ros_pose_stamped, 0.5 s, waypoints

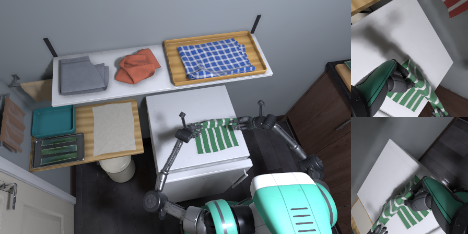R 567 -57 132, 22 89 -40, 44 -46 -77, 0, tips 15 36 126, 22 49 125, 4 48 126, -13 47 122, -28 49 109. L 568 134 131, 22 -89 -39, -44 -45 78, 0, tips 15 -39 126, 21 -51 126, 4 -48 126, -13 -47 122, -28 -49 109. Base. Camera 19 432 1360, 45 -13 -88, -19 -98 4
right_pose: {position: {x: 0.5665, y: -0.0573, z: 0.1315}, orientation: {x: -0.826, y: -0.134, z: -0.217, w: 0.503}}
right_gripper: {position: 0.0000}
right_thumb: {thumb_x: 0.0151, thumb_y: 0.0363, thumb_z: 0.1256}
right_index: {index_x: 0.0223, index_y: 0.0487, index_z: 0.1251}
right_middle: {middle_x: 0.0044, middle_y: 0.0485, middle_z: 0.1256}
right_ring: {ring_x: -0.0127, ring_y: 0.0474, ring_z: 0.1220}
right_little: {little_x: -0.0280, little_y: 0.0492, little_z: 0.1092}
left_pose: {position: {x: 0.5678, y: 0.1344, z: 0.1309}, orientation: {x: 0.823, y: -0.133, z: 0.216, w: 0.508}}
left_gripper: {position: 0.0000}
left_thumb: {thumb_x: 0.0147, thumb_y: -0.0394, thumb_z: 0.1256}
left_index: {index_x: 0.0215, index_y: -0.0513, index_z: 0.1260}
left_middle: {middle_x: 0.0039, middle_y: -0.0481, middle_z: 0.1260}
left_ring: {ring_x: -0.0126, ring_y: -0.0470, ring_z: 0.1218}
left_little: {little_x: -0.0281, little_y: -0.0487, little_z: 0.1091}
base: {forward: 0.0000, left: 0.0000, turn_left: 0.000}

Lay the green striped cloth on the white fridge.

right_pose: {position: {x: 0.5140, y: -0.0634, z: 0.0879}, orientation: {x: -0.842, y: -0.085, z: -0.137, w: 0.514}}
right_thumb: {thumb_x: 0.0156, thumb_y: 0.0518, thumb_z: 0.1210}
right_index: {index_x: 0.0206, index_y: 0.0407, index_z: 0.1228}
right_middle: {middle_x: 0.0047, middle_y: 0.0456, middle_z: 0.1237}
right_ring: {ring_x: -0.0127, ring_y: 0.0480, ring_z: 0.1220}
left_pose: {position: {x: 0.5157, y: 0.1275, z: 0.0872}, orientation: {x: 0.842, y: -0.085, z: 0.135, w: 0.516}}
left_thumb: {thumb_x: 0.0163, thumb_y: -0.0533, thumb_z: 0.1209}
left_index: {index_x: 0.0202, index_y: -0.0415, index_z: 0.1228}
left_middle: {middle_x: 0.0044, middle_y: -0.0443, middle_z: 0.1241}
left_ring: {ring_x: -0.0126, ring_y: -0.0477, ring_z: 0.1218}
left_little: {little_x: -0.0280, little_y: -0.0494, little_z: 0.1091}
base: {forward: -0.0001, left: -0.0002, turn_left: 0.000}
